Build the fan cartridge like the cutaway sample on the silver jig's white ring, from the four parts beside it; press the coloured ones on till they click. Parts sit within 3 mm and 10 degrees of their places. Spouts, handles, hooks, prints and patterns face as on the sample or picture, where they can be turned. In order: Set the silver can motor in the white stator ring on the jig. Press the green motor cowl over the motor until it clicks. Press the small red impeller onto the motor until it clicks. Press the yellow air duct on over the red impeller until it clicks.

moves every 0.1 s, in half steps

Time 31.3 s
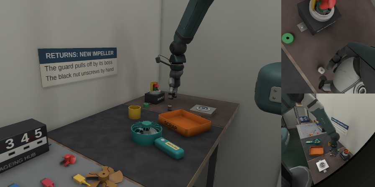C514 R537560468479580444528560575007t516530620i518561608m506543574e570433424

Rt499497503
Rt499497503
hold
Rt500498502
Rt500498501
Rt500498501
R500502500t499498501
R500514500
R500526500500498500500
R500532500
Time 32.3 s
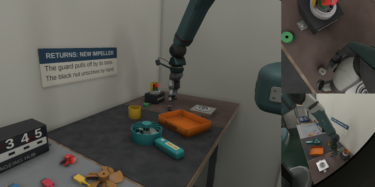C514 R537564468480580443527560575012t515525624i518561608m506543574e569435425

R500534500
R500530500
R500522500
R500514498
R499508496
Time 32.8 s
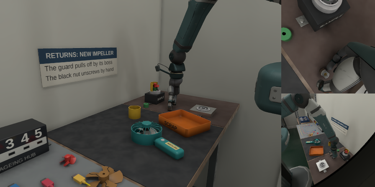C514 R537570467480580443527560575012t515525624i518561608m506543574e568440428

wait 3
Rt500498500
Rt501513499
hold
hold
Rt500504500
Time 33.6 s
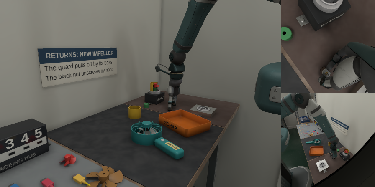C514 R536570467480580443527560575002t516536624i518561608m506543574e568440428

Rt500508498
Rt501511496
Rt503510497
Rt503508497
hold
